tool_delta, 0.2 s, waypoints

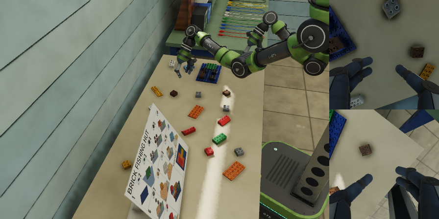R 476 861 1378, 0 100 0, 93 0 38, 45, tips 0 -32 146, 12 31 146, -12 31 146. L 74 892 1281, 0 100 0, -75 0 -66, 45, tips 0 31 145, 12 -31 147, -12 -31 147. Base. Camera 1724, -3 67 74, 100 4 0

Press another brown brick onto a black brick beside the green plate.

R501502500500500500499t500500500i500500500m500500500 L500498500500500500499t500499500i500500500m500500500 B506455551
